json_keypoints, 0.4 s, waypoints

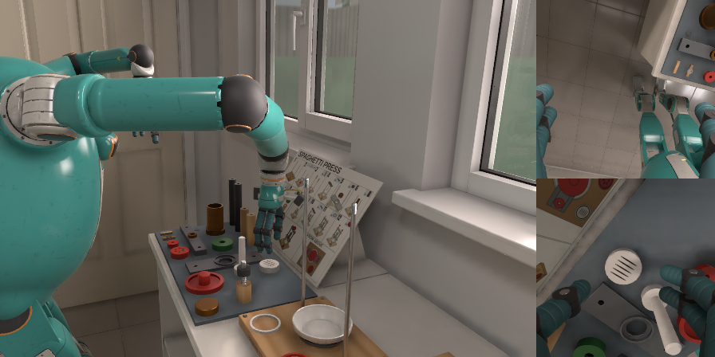R 476 -270 90, -1 0 -100, -84 -55 1, 64, tips 0 -42 145, 12 40 147, -12 40 147. L 358 234 287, 0 0 -100, 0 -100 0, 126, tips 0 75 145, 12 -74 147, -12 -74 147. Base. Camera -101 -1084 521, 55 79 -27, 82 -57 1
{"right": {"points": [477.5, -270.6, 209.5, 511.5, -247.1, 89.2, 441.2, -293.4, 89.8], "thumb": [0.0, -41.6, 145.2], "index": [11.5, 39.6, 146.5], "middle": [-11.5, 39.7, 146.8]}, "left": {"points": [357.8, 234.8, 407.5, 358.0, 161.3, 287.7, 357.8, 307.4, 287.2], "thumb": [0.0, 75.1, 145.4], "index": [11.5, -74.1, 146.5], "middle": [-11.5, -74.1, 146.5]}, "base": [0.0, 0.0, 0.000]}

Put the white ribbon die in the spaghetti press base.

{"right": {"points": [475.8, -266.4, 151.1, 510.9, -242.0, 31.4, 440.2, -287.6, 30.9], "thumb": [0.0, -41.3, 145.2], "index": [11.5, 39.9, 146.6], "middle": [-11.5, 40.0, 146.8]}, "left": {"points": [357.6, 234.8, 407.5, 357.8, 161.2, 287.8, 357.5, 307.3, 287.2]}, "base": [0.0, -0.1, 0.000]}
